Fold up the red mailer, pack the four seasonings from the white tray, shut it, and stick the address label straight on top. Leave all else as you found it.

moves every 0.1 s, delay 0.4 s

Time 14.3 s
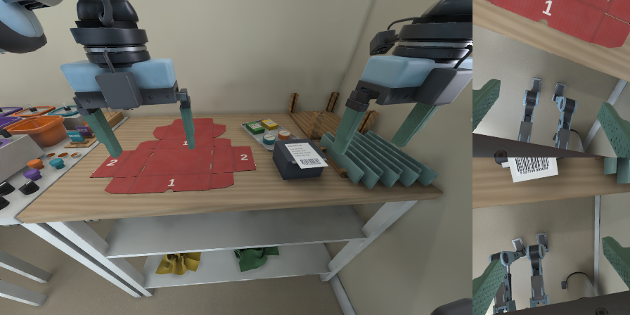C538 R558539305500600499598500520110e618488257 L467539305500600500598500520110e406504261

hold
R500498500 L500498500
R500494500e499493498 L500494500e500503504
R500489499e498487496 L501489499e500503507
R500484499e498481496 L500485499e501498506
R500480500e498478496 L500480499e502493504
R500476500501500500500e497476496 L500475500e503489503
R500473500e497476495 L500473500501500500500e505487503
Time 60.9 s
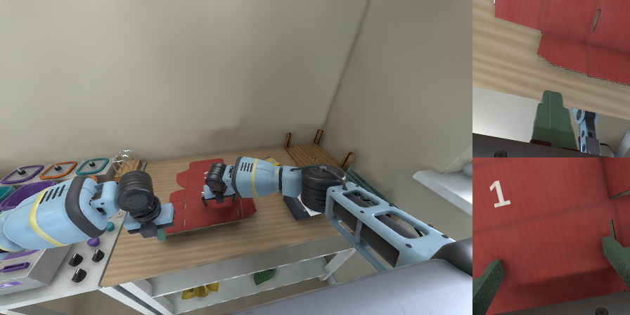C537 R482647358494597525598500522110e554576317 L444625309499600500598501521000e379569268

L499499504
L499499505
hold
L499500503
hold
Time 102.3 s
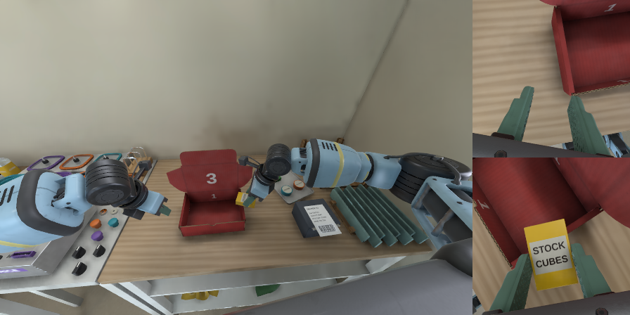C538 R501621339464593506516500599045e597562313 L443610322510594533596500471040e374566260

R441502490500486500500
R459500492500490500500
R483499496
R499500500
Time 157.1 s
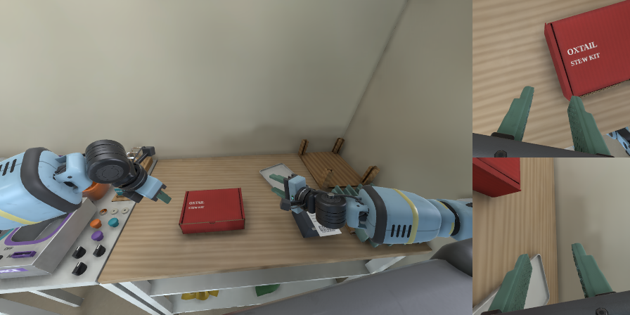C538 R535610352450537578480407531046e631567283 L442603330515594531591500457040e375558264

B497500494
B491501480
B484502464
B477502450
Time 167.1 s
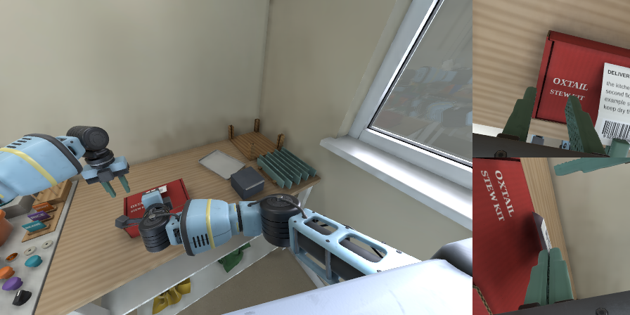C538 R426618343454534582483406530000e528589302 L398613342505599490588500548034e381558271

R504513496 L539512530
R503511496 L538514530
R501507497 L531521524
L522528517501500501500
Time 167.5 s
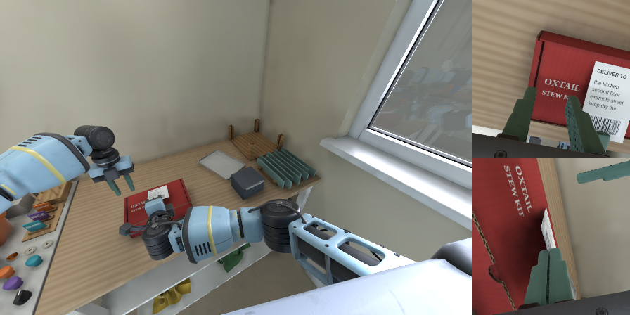C538 R428624341454534582483406530000e529592301 L405615348505599490588500548034e388559277

L511525509
L503518504501500500500
L500512501
R500500500 L500510500
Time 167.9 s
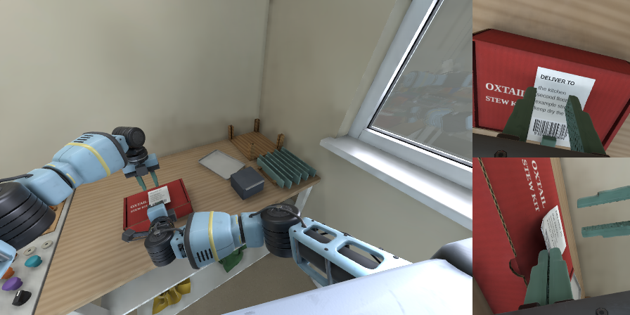C538 R428627340454534582484406530000e529594299 L419625359505599490587500548034e405563287

L500506500
hold
hold
hold
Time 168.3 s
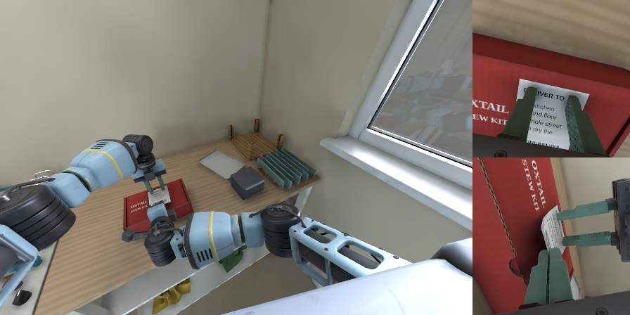C538 R428627340454534582484406530000e529594300 L419629359505599491587500549033e408566288

R500500500500500500510
hold
hold
hold
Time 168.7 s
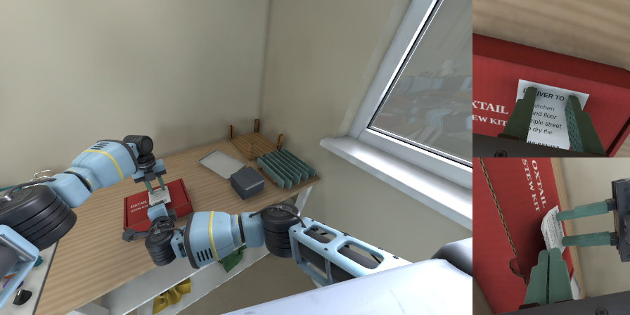C538 R428627340454534582484406530000e529594300 L419630360505599491587500549033e408566288

R500500500
R503499495e503498504
R506498490
R508499486
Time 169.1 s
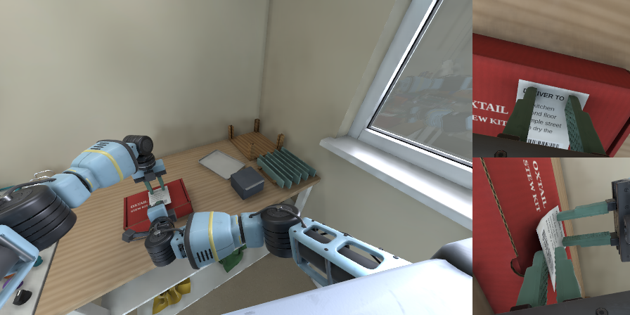C538 R428627340454534582484406530010e529594300 L419629360505600491587500549033e408566288

R510503483499500499500
R511514481495500497500
R511524483492500496500
R506526492491500495500
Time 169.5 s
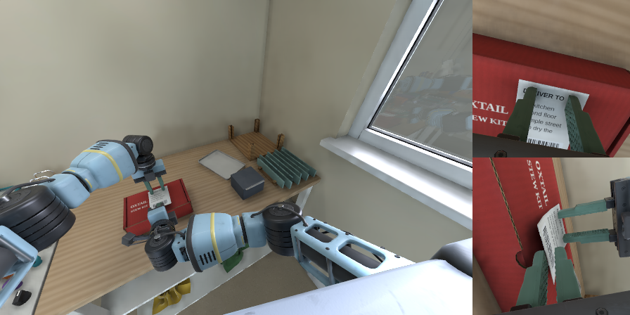C538 R431626335454534582484406530010e531594301 L419629359505599491587500549033e407566288

R501522502491500495500
R497513507494500497500
R496505508
R497501506499500499500
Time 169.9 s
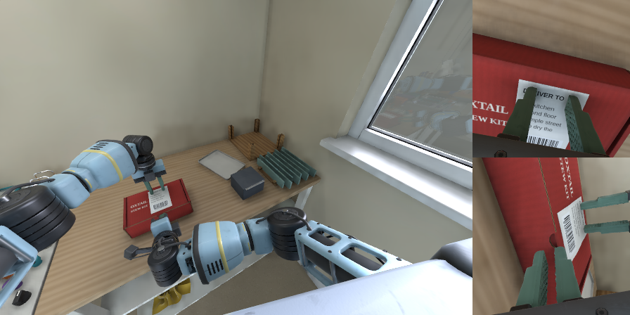C538 R435634328456544578478410539010e534598299 L419629359505600491587500549033e407566288

R498500502
R499500501500500500500
L500505499
hold
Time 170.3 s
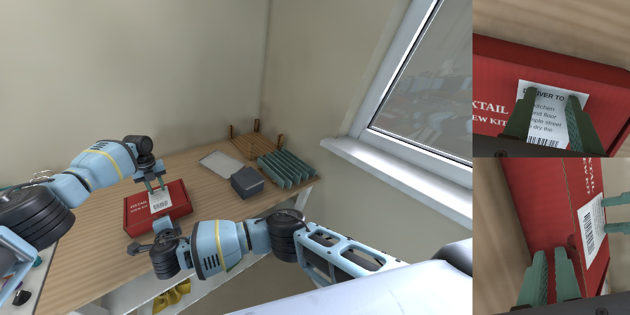C538 R434638331458550575476413544010e533597299 L419629359505600492587500549034e407566288

hold
L500505498
L503505493
L506504488
L508504484
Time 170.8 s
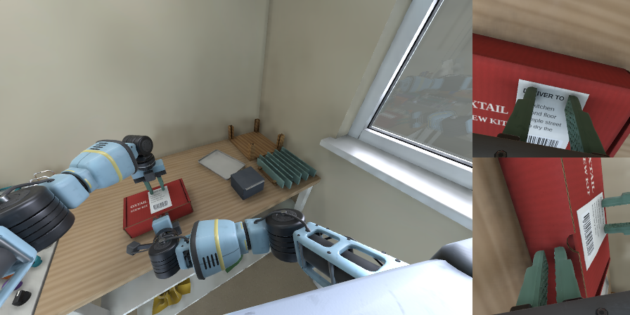C538 R434638331458550575476413544010e533597299 L419629359505600492587500549034e407566288

L509503483
L509502484
L508502484
L508502484
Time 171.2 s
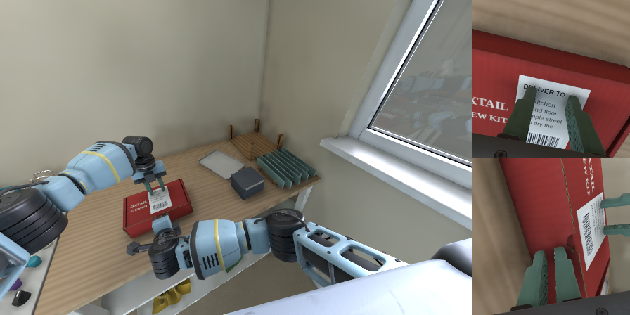C538 R434638330458550575476413544010e533597298 L421629356505600492587499549034e402567285

L508503485
L508503485
L508502485
L508502485
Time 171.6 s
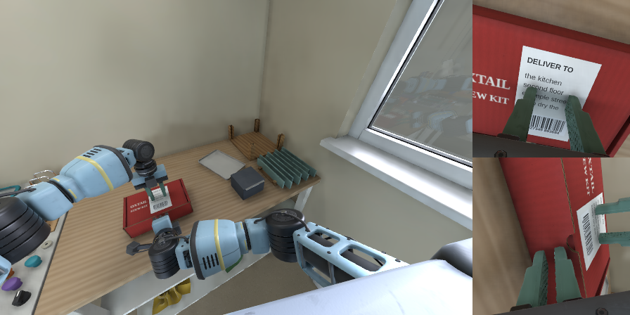C538 R434638331457550575476413544010e533597298 L424629350505600492587500549034e396568281

L508502485
L508502485
L507501486
L505501492
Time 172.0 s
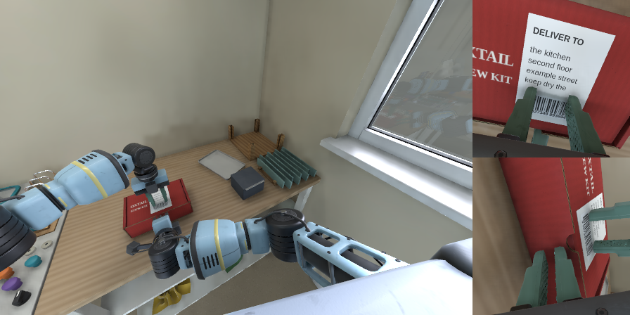C538 R434638331458550575476413544010e533597299 L428630344505600492587500549034e392569278

hold
L500501500
hold
R502499500 L499497500
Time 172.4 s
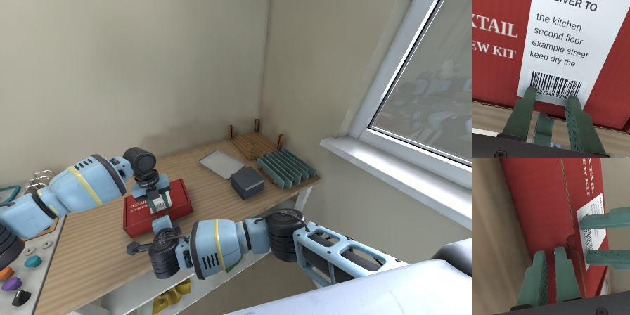C538 R434638331458550576476413544010e533597299 L431630338505600492587500549034e390570276

R511488495e510495508 L497480499500501500500
R520475491 L493462497502502500500
R525465498 L481463490506506501500
R525463509499500499507 L469476481509511503503
R524464520497500498500 L462482478510513503500
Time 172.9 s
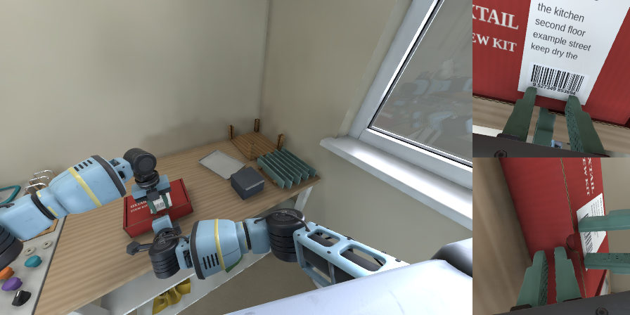C538 R435637330458550575475413544010e535597300 L431629337505599491587500548034e389569275

R525468527495500497518 L461483477510513502500
R526473533493500496500e524475518 L461484477511513502500e467487455
R525477535491500496511e523474516 L462484478511513503500
R525477536491500496500 L462483478511513503500
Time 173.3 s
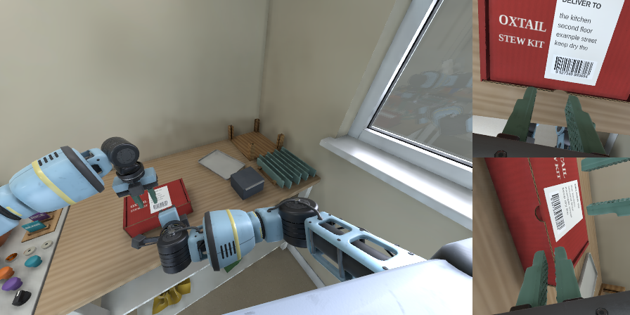C538 R445622332458551575475414544017e545591308 L421615332502600501593498538037e376563264

R524480533492501496500 L462483477511513503503
R515488520495500497500 L462483477511513503500
R505496506 L465485479510513502500
L479491487506508501500
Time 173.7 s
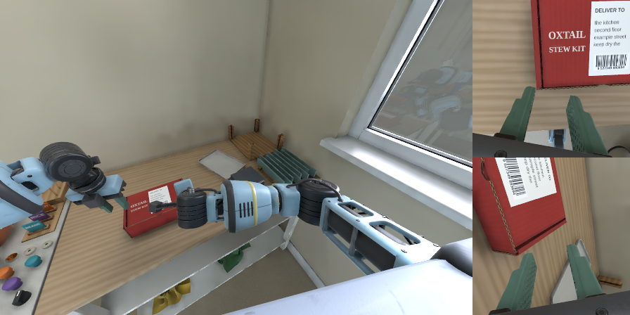C538 R456610346461562568470421554040e556580315 L404607322499598518598497518037e363558243

R499500500 L493497496
L500500501
hold
hold
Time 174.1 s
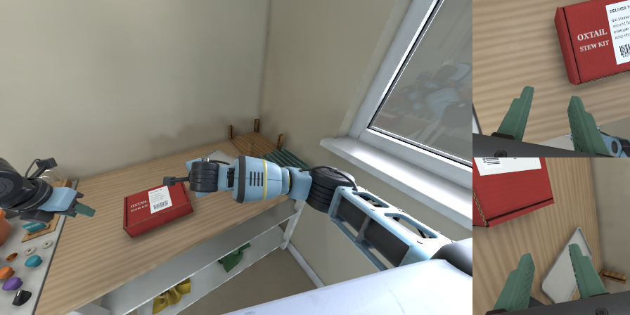C538 R462606353463567564467426558040e559577316 L388600313500594534600500499040e357554223

hold
hold
hold
hold
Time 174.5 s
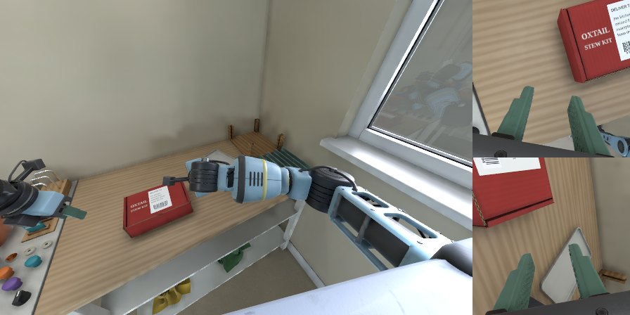C538 R461606353463567565467426558040e558577316 L388600312501594534600500498040e357554222

hold
hold
L501500500
hold
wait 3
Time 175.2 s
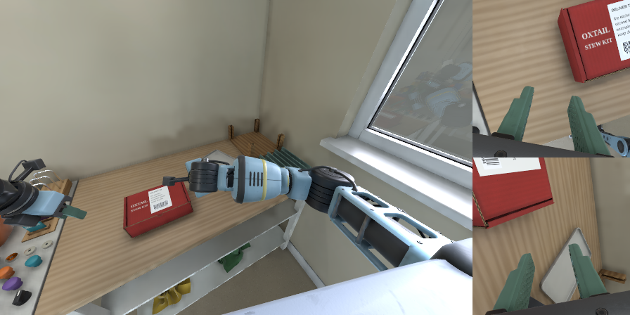C538 R461606353463567565467426558040e558577316 L388600312501594534600500498040e357554223

hold
hold
hold
hold
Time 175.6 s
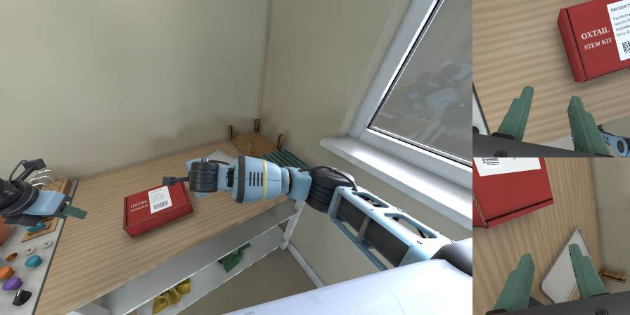C538 R461606353463567565467426558040e558577316 L388600312501594534600500498040e357554223

hold
hold
hold
hold
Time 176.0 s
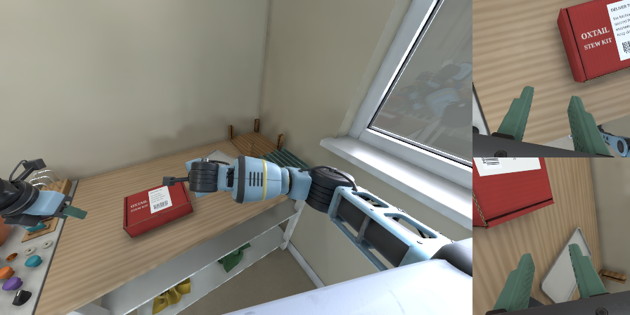C538 R461606353463567565467426558040e558577316 L388600312501594534600500498040e357554223

done
